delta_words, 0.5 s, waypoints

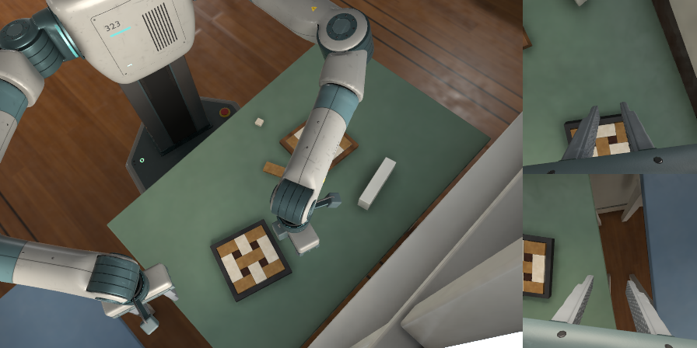R -311 984 153, 0 100 0, -89 0 -45, 57. L -5 1022 294, 0 100 -1, 45 -1 -89, 37. Base. Camera 1096, -8 90 42, 100 8 0

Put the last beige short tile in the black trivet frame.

R up 1 tipaway 0 L right 71 up 27 away 63 tipaway 0 B500500500
